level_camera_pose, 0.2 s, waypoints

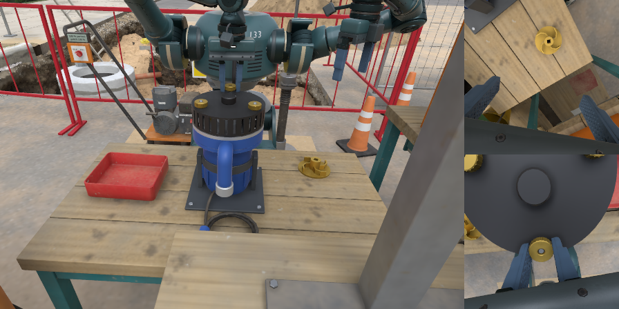R 2 262 751, -1 100 0, -100 -1 -9, 29. L 301 209 733, -1 100 -1, 75 1 66, 110. Base. Camera 1260, 1 53 85, 100 -3 0
R500566438499600500400499491029 L575552433499600499575501566110 B500500500

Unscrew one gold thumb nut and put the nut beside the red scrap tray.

R501566437500600500417500444000 L575552433499600500575501566110
